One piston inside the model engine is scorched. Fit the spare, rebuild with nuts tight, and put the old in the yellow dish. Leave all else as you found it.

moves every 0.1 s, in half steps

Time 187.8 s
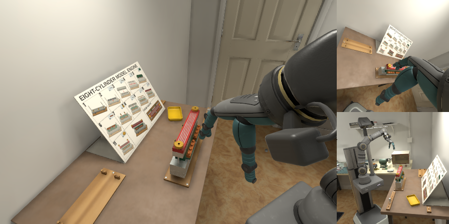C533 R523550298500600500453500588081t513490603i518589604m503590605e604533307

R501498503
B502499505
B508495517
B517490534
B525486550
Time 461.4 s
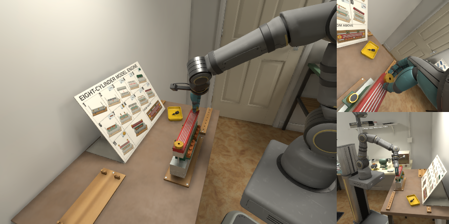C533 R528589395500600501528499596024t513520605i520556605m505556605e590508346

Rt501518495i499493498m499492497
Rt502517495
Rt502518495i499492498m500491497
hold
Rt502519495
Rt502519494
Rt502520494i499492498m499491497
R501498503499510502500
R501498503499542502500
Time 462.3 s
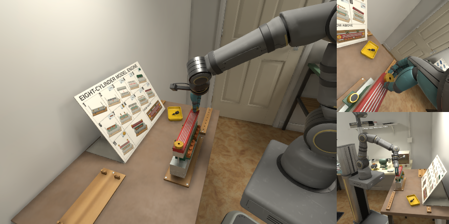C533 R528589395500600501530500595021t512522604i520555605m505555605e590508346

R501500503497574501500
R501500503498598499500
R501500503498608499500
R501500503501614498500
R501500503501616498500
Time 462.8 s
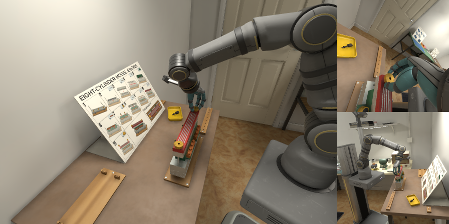C533 R528589395499600500576501564021t511522604i520555605m504555605e579514353

R501500503501616498500t505520494
R501498503500606500500
R501498503500574500500
hold
hold
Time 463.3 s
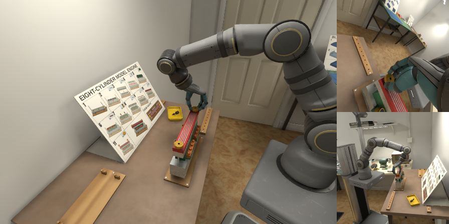C533 R528589395500600500600500508020t511522604i521554605m505556605e570521359

R502500501498506499500
Rt506519494m500489496
hold
hold
Rt503513497i499495499m500493498
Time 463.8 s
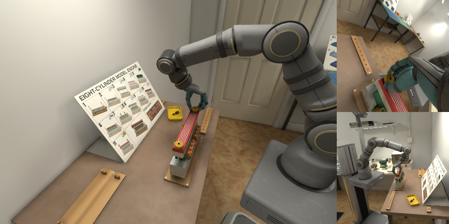C533 R528589395500600500600500507022t512521605i521555605m505556606e570521359

Rt500503500i500499500m500498500
Rt499499500i500501500m500501500
Rt500499500i500501500m500501500
R500500500t500499500i500502500m500502500
Rt500498500i500503500m500503500
Rt501494499i500507500m500507499
Rt501493499i500508500m500507499
Rt501495500i499506500
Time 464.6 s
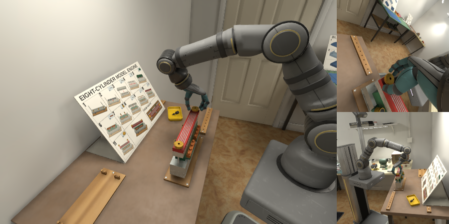C533 R528589395500600500600500506037t512514604i521563605m505564605e570521359

hold
R502492501m501501500
R500472500500498500500i500501500e511494502
R496456491500486500500t501501500
R486454464500452500500
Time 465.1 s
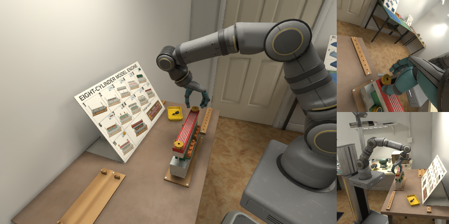C533 R527585394500600500600500510040t513513605i520565605m506566605e571520359

R478464436500414500500t500501500
R469478410500384500500
R466488396500366500500
R462494392500360500500i500499500m500499500
R463498390500356500500
